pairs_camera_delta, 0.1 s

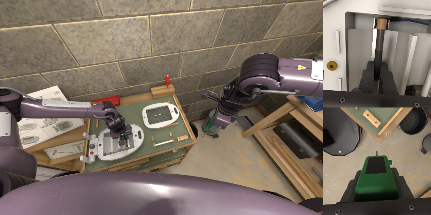R 231 75 500, 0 58 81, 48 -72 51, 42. L -228 192 715, 0 59 81, -96 22 -16, 9. Base. Head 5 54. Camera 741, 0 -59 -81

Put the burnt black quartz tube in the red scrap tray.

R: position x=+0 y=+0 z=-1 grip=-11 | L: position x=+0 y=-3 z=-4 grip=-9
